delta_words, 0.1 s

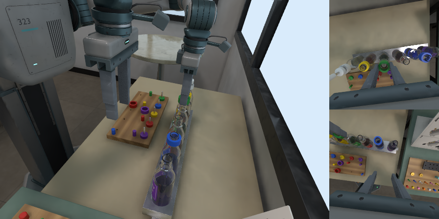R -84 252 348, 0 100 0, -24 0 -97, 55. L 100 327 530, 0 100 0, -24 0 -97, 39. Base. Camera 559, 6 59 81, 100 -9 0

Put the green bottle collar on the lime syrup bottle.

R right 0 tipaway 0 L down 10 tipaway 0 close 10 B500500500
